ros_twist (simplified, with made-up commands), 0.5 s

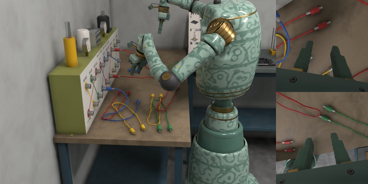R 372 -324 1115, 17 1 -98, 2 -100 -1, 34. L 483 58 976, 32 -30 -90, -71 -70 -2, 34. Base. Camera 240 1773 1586, 12 -91 -39, -99 -12 -3

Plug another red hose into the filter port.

right_twist: {linear: {x: 0.000, y: 0.000, z: 0.000}, angular: {x: 0.00, y: 0.00, z: 0.00}}
right_gripper: {position: 0.034}
left_twist: {linear: {x: -0.105, y: -0.047, z: -0.080}, angular: {x: 0.01, y: 0.01, z: -0.87}}
left_gripper: {position: 0.034}
cmd_vel: {linear: {x: 0.000, y: 0.000}, angular: {z: 0.000}}
